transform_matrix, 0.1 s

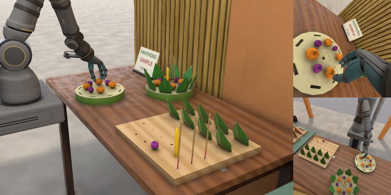R 411 176 83, 8 -15 -99, 90 43 0, 34, tips 12 16 105, 18 62 106, 3 63 105. Base. Camera -85 -1068 507, 48 80 -36, 86 -51 0
matrix: -0.420 0.904 0.077 0.411 0.891 0.427 -0.154 0.176 -0.172 0.004 -0.985 0.083; gripper: 0.034; thumb: 0.012 0.016 0.105; index: 0.018 0.062 0.106; middle: 0.003 0.063 0.105
base: 0.000 0.000 0.000

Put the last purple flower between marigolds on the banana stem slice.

matrix: -0.420 0.904 0.075 0.413 0.891 0.427 -0.153 0.175 -0.170 0.002 -0.985 0.083; thumb: 0.013 0.016 0.105
base: 0.036 -0.028 -0.002
